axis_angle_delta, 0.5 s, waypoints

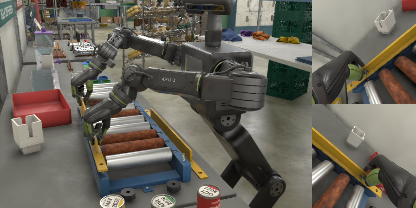R 525 -102 1049, 7 1 -100, 99 14 7, 0, tips 16 38 124, 16 53 126, 6 44 67, -10 40 60, -21 40 54. L 522 269 1050, 8 -1 -100, -99 12 -8, 0, tips 16 -41 124, 16 -56 125, 7 -44 68, -10 -40 61, -21 -40 55. Base. Camera 623 1147 1457, -29 -90 -32, -95 31 0

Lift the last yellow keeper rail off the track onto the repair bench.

right position: 4.6 7.5 0.6; rotation: -0.07 -0.19 0.98 0.1; thumb: 0.5 3.8 -2.2; index: 0.8 -4.0 -2.7; middle: 0.0 0.1 -0.4; ring: -0.1 0.2 -0.4; little: 0.0 0.2 -0.4
left position: 4.5 7.5 0.7; rotation: -0.01 -0.41 -0.91 0.1; gripper: 0.0; thumb: 0.5 -4.0 -2.4; index: 0.8 3.7 -2.4; middle: 0.0 0.0 -0.4; ring: 0.0 -0.1 -0.4; little: 0.0 0.0 -0.3
base: 0.0 0.0 0.0
